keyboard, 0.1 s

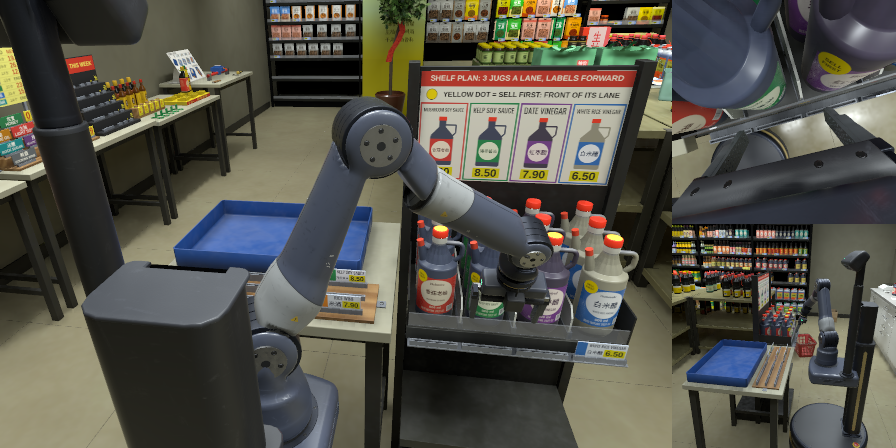R 329 568 736, 8 93 35, 98 -1 -18, 110. Base. Camera 642, -1 44 90, 100 2 0

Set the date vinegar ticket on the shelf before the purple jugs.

> a28 r3 w5
